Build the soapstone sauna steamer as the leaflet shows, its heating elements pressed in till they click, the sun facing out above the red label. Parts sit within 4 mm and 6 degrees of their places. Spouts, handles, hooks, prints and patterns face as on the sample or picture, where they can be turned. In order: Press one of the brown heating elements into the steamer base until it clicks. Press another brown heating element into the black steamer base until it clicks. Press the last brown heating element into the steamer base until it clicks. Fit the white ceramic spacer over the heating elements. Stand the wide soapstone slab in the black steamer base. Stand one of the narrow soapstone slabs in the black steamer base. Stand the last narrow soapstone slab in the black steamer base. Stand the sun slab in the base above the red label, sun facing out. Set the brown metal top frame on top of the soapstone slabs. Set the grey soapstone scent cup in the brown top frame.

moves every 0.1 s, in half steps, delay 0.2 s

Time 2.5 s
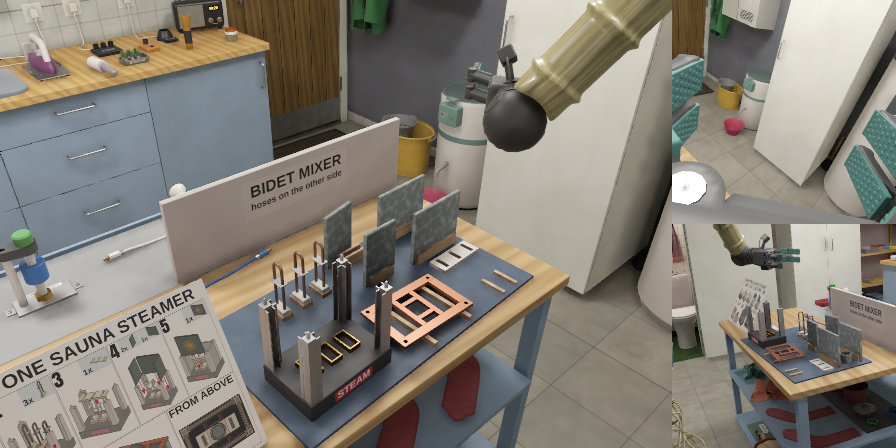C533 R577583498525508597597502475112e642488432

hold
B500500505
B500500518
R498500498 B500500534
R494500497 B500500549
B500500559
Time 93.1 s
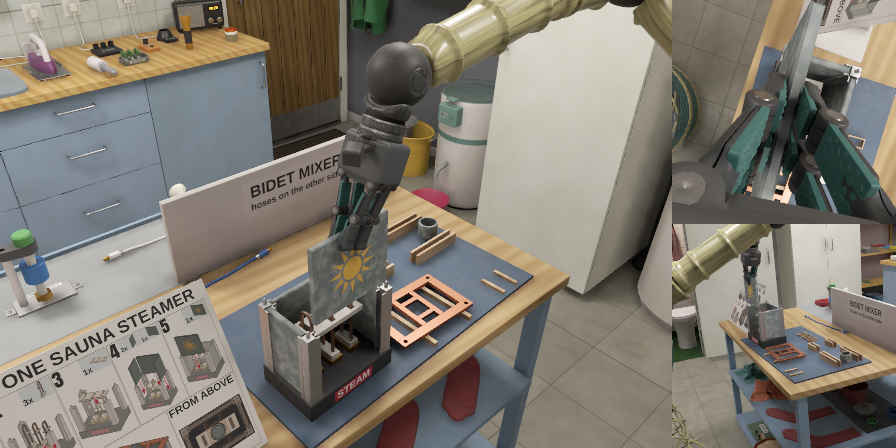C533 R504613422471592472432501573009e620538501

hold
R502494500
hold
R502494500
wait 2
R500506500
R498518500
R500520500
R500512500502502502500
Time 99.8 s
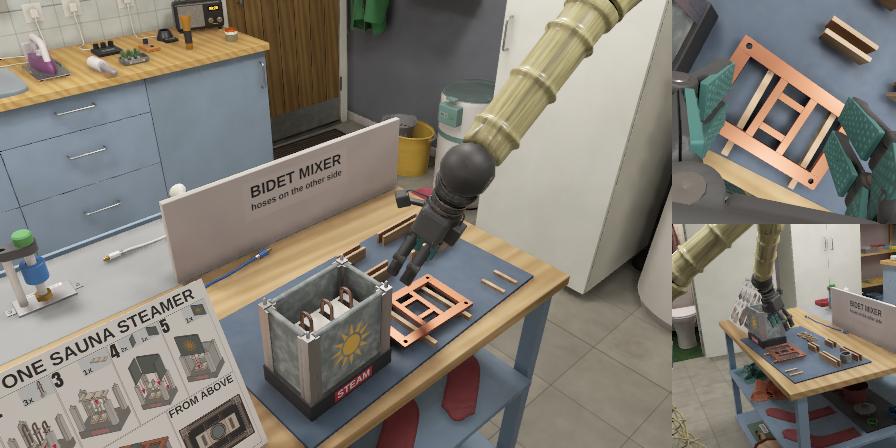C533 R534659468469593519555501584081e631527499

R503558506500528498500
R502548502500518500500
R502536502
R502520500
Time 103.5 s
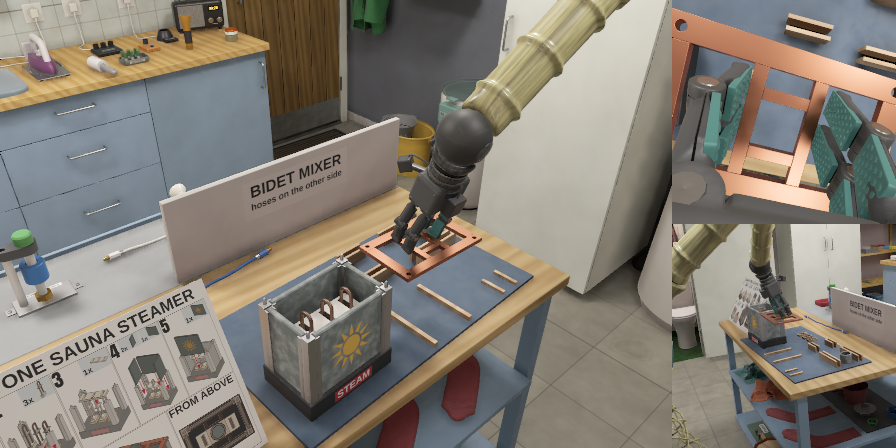C533 R535642469478594526578500563059e637519494

R435446443500498500500
R428466434500496502500
R425486432500496502500
R425500432500496500500
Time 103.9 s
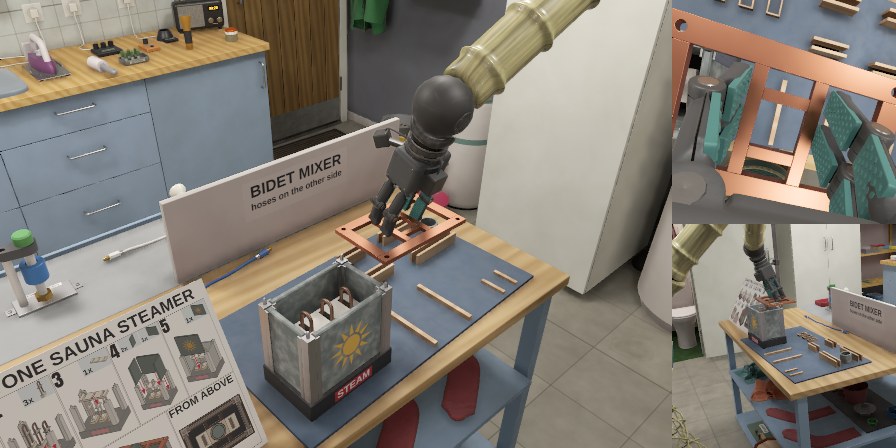C533 R523628459478594526577500564059e632513487

R423514430500496500500
R425522432500494502500
R432524439
R445524448500496502500
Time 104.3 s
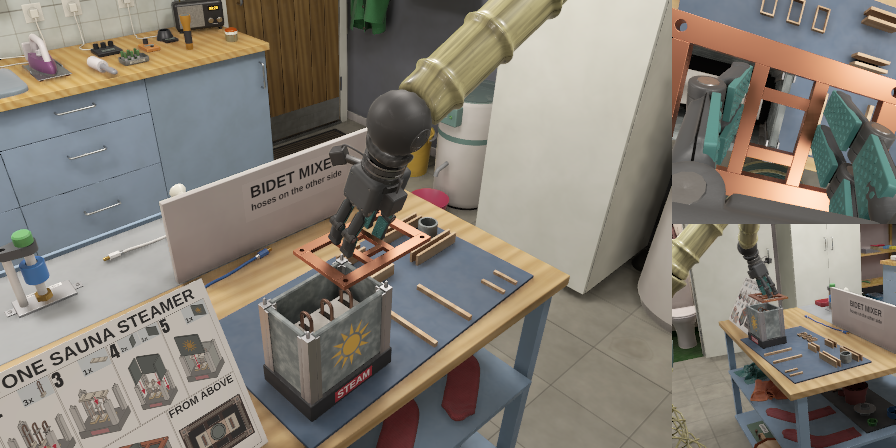C533 R506629444478594526575500566059e614514477

R460518462
R472512475
R487504489
R498500498
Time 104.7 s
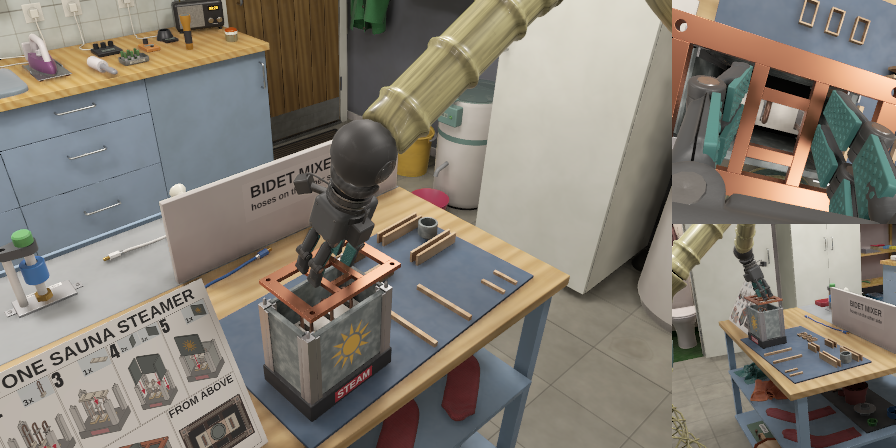C533 R495634435477594525573500568059e600518469

hold
hold
hold
hold
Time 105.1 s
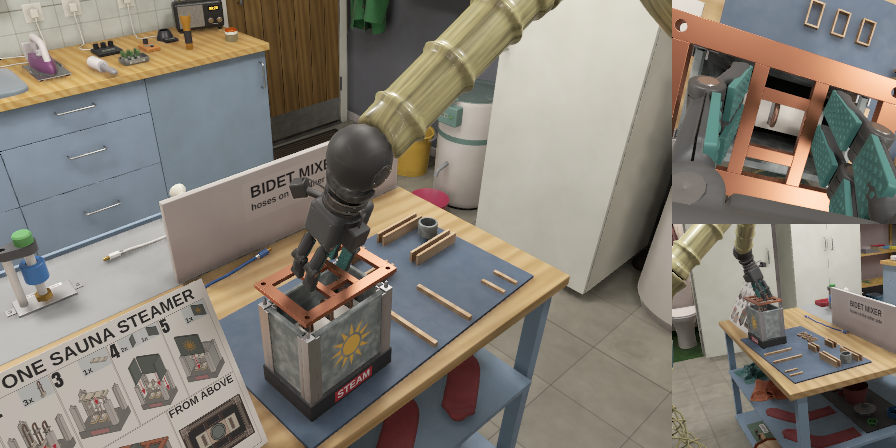C533 R493635433476594525573500568059e598519468

R500510502
R500522502500498500500
R498524502
R500518500
R502514498
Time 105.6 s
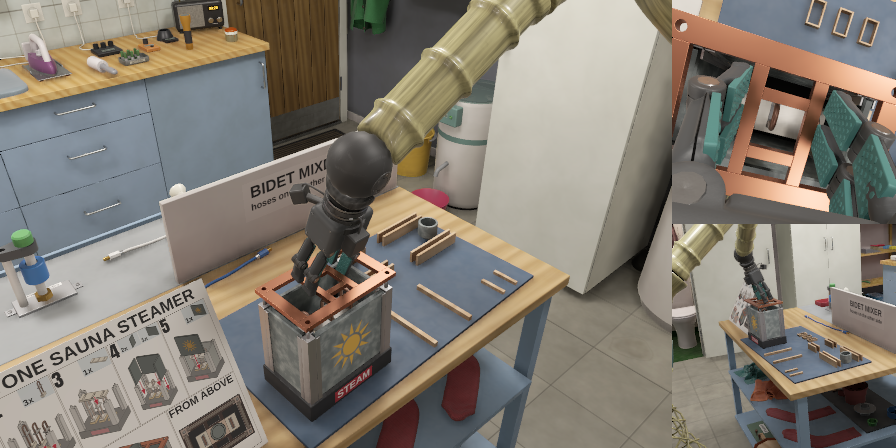C533 R493637434476594525573500568059e597520468

R502514498
R500514500
R500512500
hold
